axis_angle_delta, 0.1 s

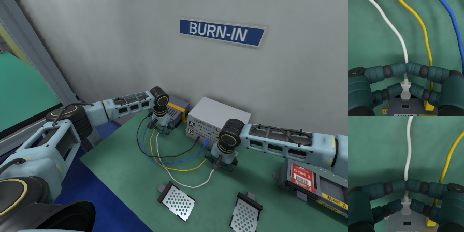R 455 -45 27, 5 -1 -100, 24 97 0, 0, tips 19 -5 106, 19 5 106, -19 12 107, -19 -12 107. L 527 254 29, 0 0 -100, 20 98 0, 0, tips 19 5 108, 19 -6 107, -19 -12 107, -19 12 107. Base. Camera 131 31 576, 67 26 -70, 37 -93 0

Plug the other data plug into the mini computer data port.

right position: 0.5 0.0 0.0; rotation: 0.21 -0.21 0.95 1.0; thumb: 0.0 1.4 -1.3; index: 0.0 -2.0 -2.1; middle: 0.0 -2.3 -2.4; ring: 0.0 2.3 -2.5
left position: 0.0 0.0 0.0; thumb: 0.0 -1.5 -1.6; index: 0.0 2.2 -2.5; middle: 0.0 2.3 -2.4; ring: 0.0 -2.3 -2.4
base: 0.0 0.0 0.0
